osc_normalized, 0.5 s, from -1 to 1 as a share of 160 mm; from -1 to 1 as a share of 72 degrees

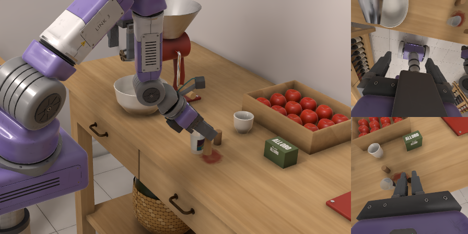R 504 -147 108, 73 -15 -67, -20 -98 0, 15. L 408 135 262, 0 0 -100, 0 -100 0, 94. Camera -315 -1191 819, 50 74 -45, 83 -55 3

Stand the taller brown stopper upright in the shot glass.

[-0.003, -0.002, 0.221, 0.000, 0.000, 0.000, 0.73, 0.000, 0.000, 0.000, 0.000, 0.000, 0.000, -1.00]
